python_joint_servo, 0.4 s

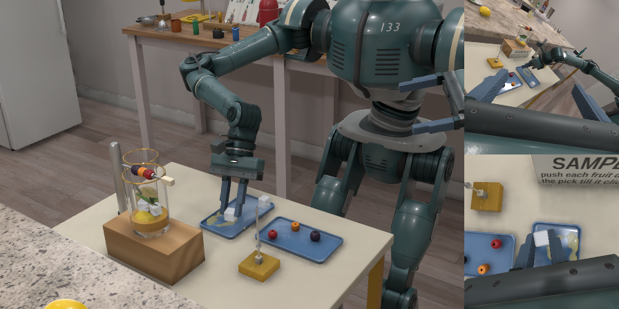R joints 73 33 -85 98 -128 69 53, 555 -91 52, 48 13 -87, 28 -96 1, 23. L joints 0 31 36 143 -79 80 1, 338 209 279, 53 -82 -20, -74 -57 37, 110. Torso joints 392. Base. Camera 1349 583 695, -69 -57 -44, -62 78 -6
right.servo_j([1.274, 0.576, -1.483, 1.709, -2.240, 1.200, 0.924])
right.gripper.move(0.023)
left.servo_j([0.003, 0.534, 0.620, 2.491, -1.387, 1.398, 0.016])
left.gripper.move(0.110)
torso.move(0.392)
base.move(0.000, 0.000, 0.000)

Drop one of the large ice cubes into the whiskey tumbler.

right.servo_j([1.386, 0.674, -1.396, 1.694, -1.991, 1.373, 0.903])
right.gripper.move(0.019)
left.servo_j([0.003, 0.534, 0.620, 2.491, -1.387, 1.398, 0.017])
